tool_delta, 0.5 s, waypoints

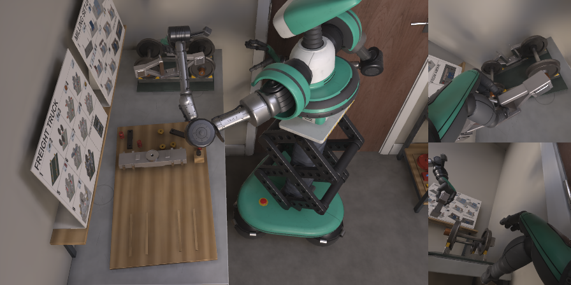R 150 1252 1426, -98 15 -14, -18 -95 24, 96, tips 15 -12 123, 21 106 124, 4 106 125, -13 107 122, -28 104 102. L -142 1068 1212, -3 100 -2, 31 -1 -95, 10, tips 16 -28 124, 16 -61 125, 6 -45 64, -10 -43 56, -22 -42 51. Base. Camera 1299, -1 79 61, 100 1 0

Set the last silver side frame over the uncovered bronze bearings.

R500500499500500500500t500500500i500500500m500500500r500500500l500500500 L528437533502499532490t499477492i504521491m500500499r500500500l501501501 B500500500
